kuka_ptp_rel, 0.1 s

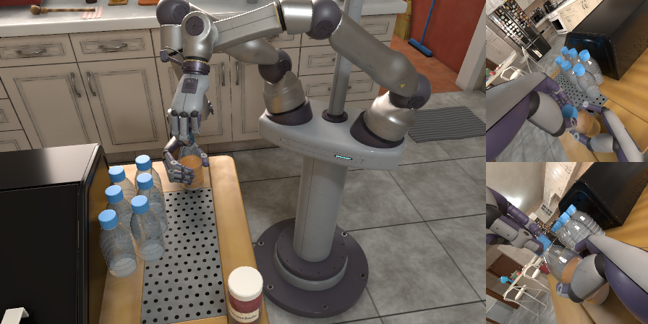R joints 30 39 140 -61 -75 70, 499 -229 893, 32 94 -9, 95 -32 0, 34, tips 17 25 136, 25 78 137, 5 75 137, -14 80 133. L joints -60 64 60 -49 71 95, 492 -253 979, 1 -2 -100, -95 -30 0, 23, tips 16 -31 137, 24 -71 138, 6 -71 137, -11 -29 83. Camera 1101 208 1491, -70 -35 -62, -44 90 -1

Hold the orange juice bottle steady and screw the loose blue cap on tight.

R: GRIP(19.6)
L: GRIP(8.6)
L: SET_ring({ring_x 0.0, ring_y 0.2, ring_z -1.0})
